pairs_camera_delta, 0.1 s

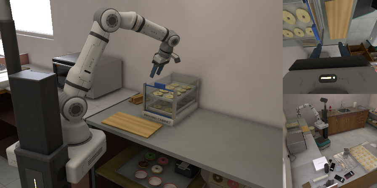R 78 -112 1443, -34 78 53, -58 28 -77, 57. Base. Camera 719, 2 -94 -35

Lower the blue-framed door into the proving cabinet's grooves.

position x=-5 y=-1 z=-10 rotation rx=-0.1 ry=-0.2 rz=+0.1 | base forward=+0 left=+0 turn_left=+0.0
